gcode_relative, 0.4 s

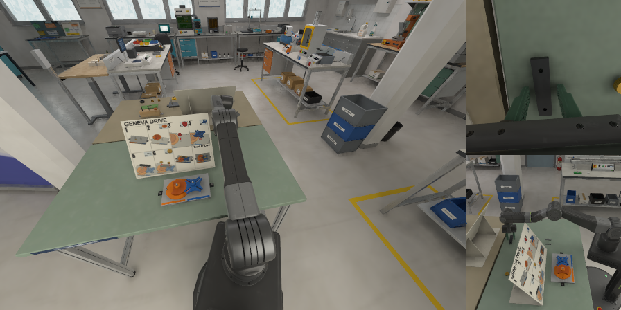R 785 256 15, -9 15 -99, -86 -51 0, 42. Base. Camera -86 17 675, 70 13 -70, 19 -98 0

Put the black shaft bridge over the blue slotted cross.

G91 G1 X0.5 Y-0.1 Z-0.2 A-0.1 B0.1 C0.0 S0.0
